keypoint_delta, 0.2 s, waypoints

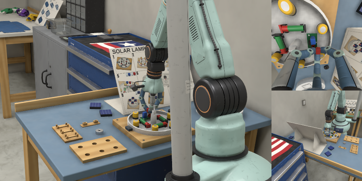R 85 589 1415, -4 99 11, -2 -11 99, 7, tips 0 -9 145, 12 10 146, -7 6 145. Base. Camera 655, 1 34 94, 100 -4 0

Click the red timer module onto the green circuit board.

R512499491494500505493501492t500507495i486489492m512491492 B500500500
